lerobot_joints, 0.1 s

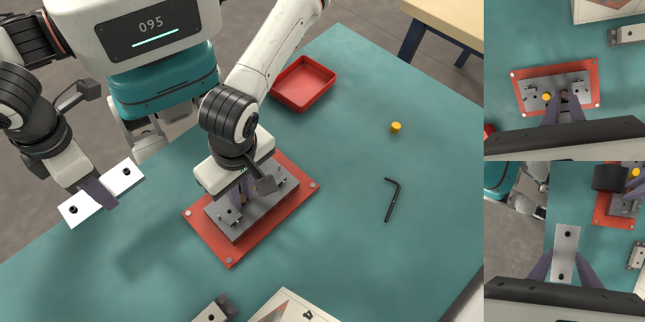R joints 126 48 -102 110 -62 96 -44, 392 -207 116, 0 0 -100, 96 26 0, 56. L joints 121 7 -116 75 -54 79 -107, 494 20 53, 0 0 -100, 27 -96 0, 19. Torso joints 261. Base. Camera 750 -60 655, -47 17 -87, 43 90 -6
{"right_j1.pos": 126.0, "right_j2.pos": 47.9, "right_j3.pos": -101.8, "right_j4.pos": 109.8, "right_j5.pos": -62.4, "right_j6.pos": 96.4, "right_j7.pos": -44.3, "right_grip.pos": 44, "left_j1.pos": 120.7, "left_j2.pos": 7.3, "left_j3.pos": -116.1, "left_j4.pos": 75.5, "left_j5.pos": -54.5, "left_j6.pos": 79.3, "left_j7.pos": -106.8, "left_grip.pos": 15, "t1.pos": 260.6, "forward.pos": 0.0, "left.pos": 0.0, "turn_left.pos": 0.0}

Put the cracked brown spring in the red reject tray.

{"right_j1.pos": 126.1, "right_j2.pos": 47.8, "right_j3.pos": -101.7, "right_j4.pos": 109.7, "right_j5.pos": -62.3, "right_j6.pos": 96.6, "right_j7.pos": -44.3, "right_grip.pos": 36, "left_j1.pos": 122.2, "left_j2.pos": 7.3, "left_j3.pos": -116.5, "left_j4.pos": 75.3, "left_j5.pos": -53.0, "left_j6.pos": 79.9, "left_j7.pos": -107.5, "left_grip.pos": 0, "t1.pos": 261.4, "forward.pos": 0.2, "left.pos": 0.0, "turn_left.pos": 0.0}
